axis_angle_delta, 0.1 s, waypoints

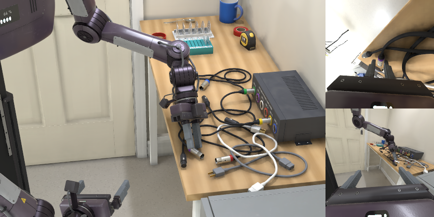R 411 -43 110, -34 93 -15, 91 36 22, 110. L 440 318 28, 52 -44 -73, 22 90 -38, 23. Camera 1126 -755 992, -50 67 -55, 80 60 0

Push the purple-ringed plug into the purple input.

right position: 0.0 0.0 0.0; rotation: 0.36 -0.93 -0.07 0.1
left position: -0.1 -0.2 -0.7; rotation: 0.52 0.79 -0.31 0.5
